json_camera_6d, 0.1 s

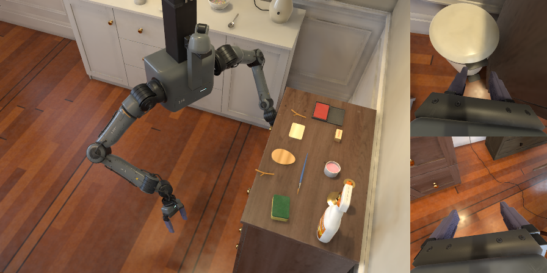R -135 437 1799, 29 89 34, -59 45 -68, 94. L 518 16 2304, 56 70 45, -43 71 -56, 50. Base. Camera 2236, 1 -62 -78
{"right": {"position": [-0.135, 0.437, 1.799], "rotation": [0.757, 0.004, -0.653, -0.585, 0.447, -0.677], "gripper": 0.094}, "left": {"position": [0.518, 0.016, 2.304], "rotation": [0.711, -0.123, -0.692, -0.427, 0.707, -0.564], "gripper": 0.050}, "base": [0.000, 0.000, 0.000]}

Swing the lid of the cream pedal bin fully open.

{"right": {"position": [-0.136, 0.437, 1.799], "rotation": [0.757, 0.004, -0.653, -0.586, 0.446, -0.677], "gripper": 0.094}, "left": {"position": [0.517, 0.037, 2.324], "rotation": [0.702, -0.137, -0.699, -0.427, 0.705, -0.567], "gripper": 0.010}, "base": [0.000, 0.000, 0.000]}
